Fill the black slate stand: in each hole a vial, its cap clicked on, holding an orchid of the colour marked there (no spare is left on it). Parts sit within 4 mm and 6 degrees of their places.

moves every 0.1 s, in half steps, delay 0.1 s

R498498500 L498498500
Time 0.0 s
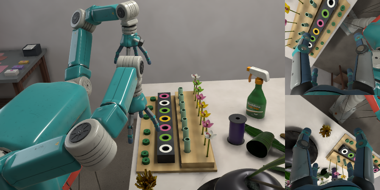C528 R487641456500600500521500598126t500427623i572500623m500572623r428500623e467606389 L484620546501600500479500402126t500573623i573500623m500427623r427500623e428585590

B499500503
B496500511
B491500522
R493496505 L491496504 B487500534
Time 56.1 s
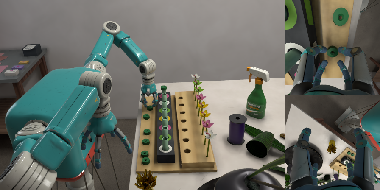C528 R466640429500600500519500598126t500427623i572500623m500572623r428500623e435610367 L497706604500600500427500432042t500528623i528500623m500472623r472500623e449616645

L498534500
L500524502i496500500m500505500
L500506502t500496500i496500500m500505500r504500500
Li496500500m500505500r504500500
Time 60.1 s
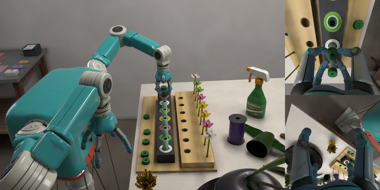C528 R466640429500600500519500598126t500427623i572500623m500572623r428500623e435610367 L516687600500600500427500432036t500526622i524500622m500477623r476500622e460621644

L440474458t500502501r497500501
L422488447i503500501r497500501
L422498447t500502501
L447506463
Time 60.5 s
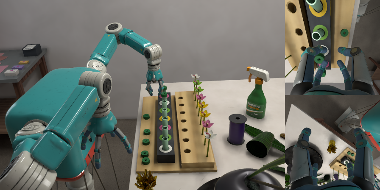C528 R466640429500600500519500598126t500427623i572500623m500572623r428500623e435610367 L503682590501600500427500432041t500527623i527500623m500472623r473500623e455617644

L475508484
L489508493r499500500
L491508494
L489508493
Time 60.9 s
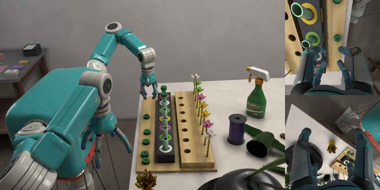C528 R466640429500600500519500598126t500427623i572500623m500572623r428500623e435610367 L497684586500600500427500432043t500528623i528500623m500472623r472500623e454617644

L489508493
L489506493
L489506493
L489508493
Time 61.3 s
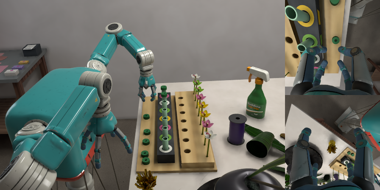C528 R466640429500600500519500598126t500427623i572500623m500572623r428500623e435610367 L495686585500600499427500432043t500528623i528500623m500472623r472500623e455618644

L489508493502502500500
L492508492e514524501
L492508492e511540507
L491516496e508554508
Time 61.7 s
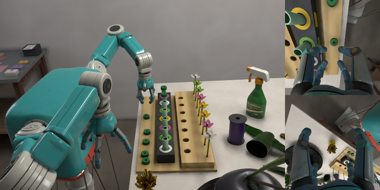C528 R466640429500600500519500598126t500427623i572500623m500572623r428500623e435610367 L493689583500600500426500432043t500528623i528500623m500472623r472500623e457620644

L490540498e512598511
L492564498e510626510
L496570499e502604502
L498558500
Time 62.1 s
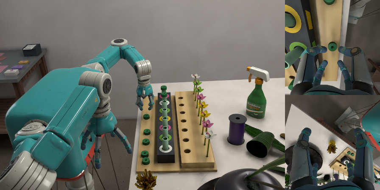C528 R466640429500600500519500598126t500427623i572500623m500572623r428500623e435610367 L492699582500600499427500432043t500528623i528500623m500472623r472500623e459640647

L498536500
L498514500
hold
hold
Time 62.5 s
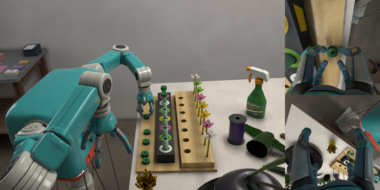C528 R466640429500600500519500598126t500427623i572500623m500572623r428500623e435610367 L492706582500600500427500432043t500528623i528500623m500472623r472500623e459648647

L500500500t500499499
L500516500t500494499i495500500m500504500r504500500
L498532500t500495500
L498524502m500504500r504500500
Lt500496500i495500500m500504500r504500500
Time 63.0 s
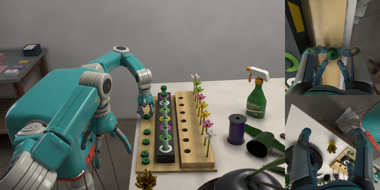C528 R466640429500600500519500598126t500427623i572500623m500572623r428500623e435610367 L492710582500600500427500432036t500524623i525500623m500474623r474500623e459651647

Lt500495500i495500500m500504500r504500500
L498492500t500495500i495500500m500504500r504500500
L498466500t500501500i499500500m500499500r504500500
L500436500t500497498i495500498m500505498r504500498
